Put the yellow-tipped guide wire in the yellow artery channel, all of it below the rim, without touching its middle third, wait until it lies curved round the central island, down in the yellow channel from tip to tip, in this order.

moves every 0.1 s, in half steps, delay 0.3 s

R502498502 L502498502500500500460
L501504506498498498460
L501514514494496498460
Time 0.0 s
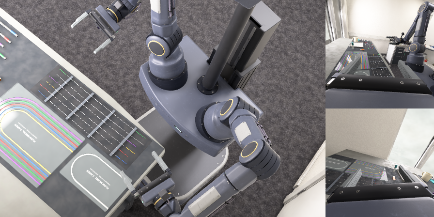C563 R487858492434507425429463559110e546780523 L538856378444507582582493557110e621804367

L499530530489492493460
L500548544483488487460
L499564556479486484460
L499576560477484482460
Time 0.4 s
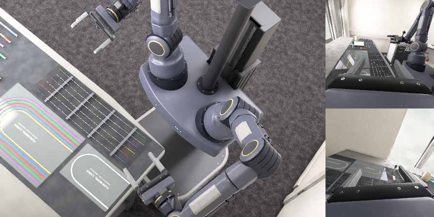C563 R487858493434507425429463559110e546780522 L538859380442510581581493559078e621803367

R502500500 L499584562475482482471
L501584562473482482500
L501582560475482482500
L501580558475482482500
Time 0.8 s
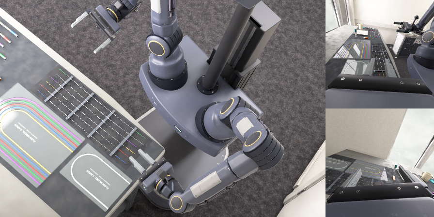C563 R487858493434507425429463559110e546780522 L537873392436529571573493568021e622798372

L501576554477484482500
L502566544481488486500
L503552530487492491500
L505536514493496493500
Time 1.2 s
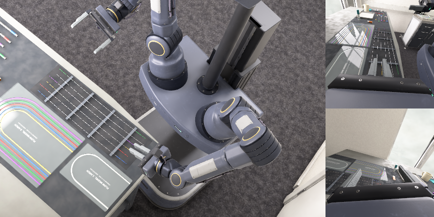C563 R487858492434507425429463559110e546780522 L536891405433549555562497578013e619797374

L504520504
L502508502
hold
L500500500
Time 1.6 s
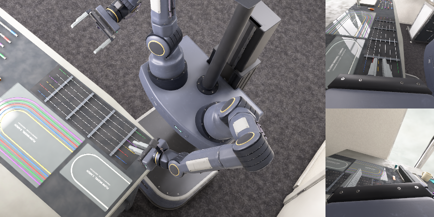C563 R487858492434507425429463559110e546780522 L537901410434557548558500581013e615800371

hold
hold
L502498500
hold
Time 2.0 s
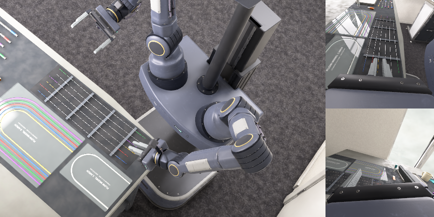C563 R487858493434507425429463559110e546780522 L537902411434557548558500581013e614801370

hold
L504496502
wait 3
L500520500
L498540500
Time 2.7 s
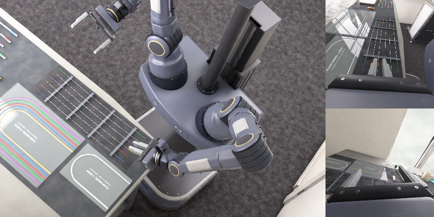C563 R487858492434507425429463559110e546780522 L537902411434557548558500581013e615801370

L498548498
L500544500
L500528500
hold
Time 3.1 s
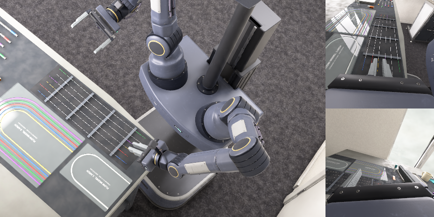C563 R487859493434507425429463559110e546780523 L537906411434557548558500581013e612805367

L502500500
L502500500500500500486
hold
L502498502
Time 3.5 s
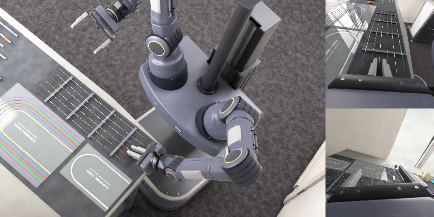C563 R487858492434507425429463559110e546780522 L536912410434557548558500581013e610811363

hold
hold
hold
hold
hold
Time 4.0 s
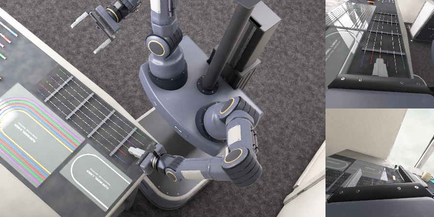C563 R487859492434507425429463559110e546780522 L536912410434557548558500581000e610811363

L502486500
L502470500
L502444500
L502420500
L504400500498502500500
L504390500
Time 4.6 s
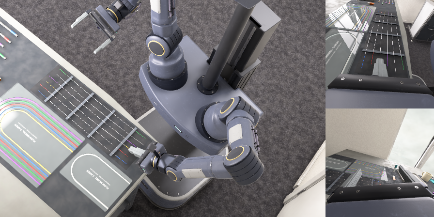C563 R487858492434507425429463559110e546780522 L536910410434557548558500581000e611809364

L504384500500504500500
L504386498
L504386496502502500500
L504386498502502500500
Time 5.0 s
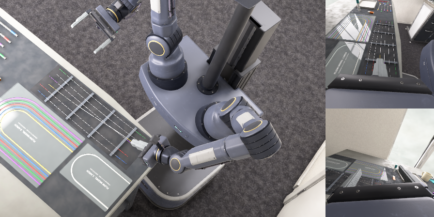C563 R487858493434507425429463559110e546780523 L537890410434558548559500581000e621792380

L504386498502504500500
L504388498
L502398498
L502416500500502500500
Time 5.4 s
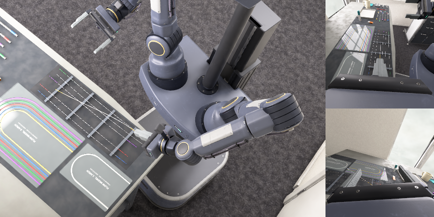C563 R487858493434507425429463559110e546780523 L537865410435558549561500580000e635783397

L502444502
L500468500
L500484500
hold
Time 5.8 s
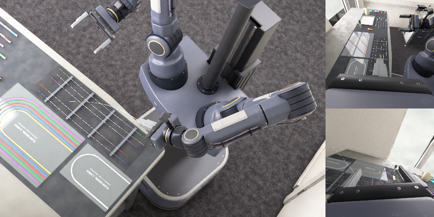C563 R487858493434507425429463559110e546780523 L538844409436558551562500578000e644782405

hold
hold
hold
hold
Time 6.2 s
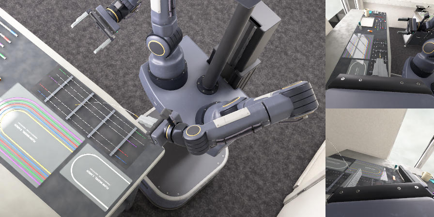C563 R487858493434507425429463559110e546780522 L538839409436558551562500578000e645782405

L502502500
hold
L500500500
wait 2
L502490500
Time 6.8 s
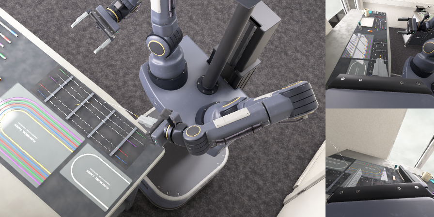C563 R487858493434507425429463559110e546780522 L538840409436558551562500578000e645782405

L502480500
L502464500
L500456500
L495462494
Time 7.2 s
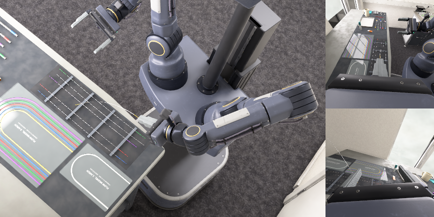C563 R487858493434507425429463559110e546780522 L538839409436558551562500578000e645782405

L489474487
L484488479
L478496470
L471498461
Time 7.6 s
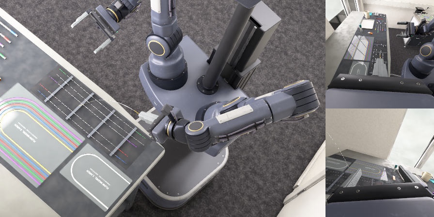C563 R487858493434507425429463559110e546780522 L537831409436558551562500578000e646782406

L466500455500498502500
L460500448
L457500442
L455500440
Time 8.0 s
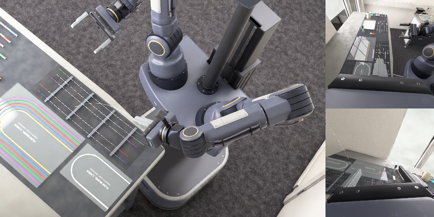C563 R487858493434507425429463559110e546780522 L532830402436558551562500578000e640782402

L457500444
L462498453
L469500461500498500500
L476506470
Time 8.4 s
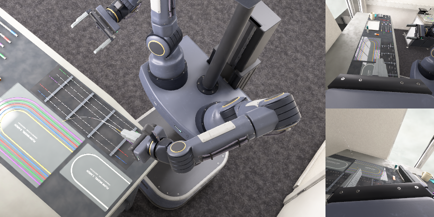C563 R487858493434507425429463559110e546780522 L523830390436557551562500578000e630784395

L482516476
L489526483
L495530492
L504524496
